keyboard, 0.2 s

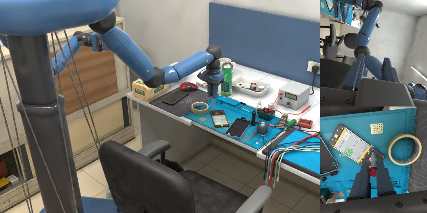R 221 898 1711, 1 100 1, -77 0 63, 16. L -273 677 1884, 86 1 -52, 0 -100 -1, 35. Base. Camera 1774, -2 49 87, 100 4 0

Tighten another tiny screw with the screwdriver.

R> d1 e23 x15
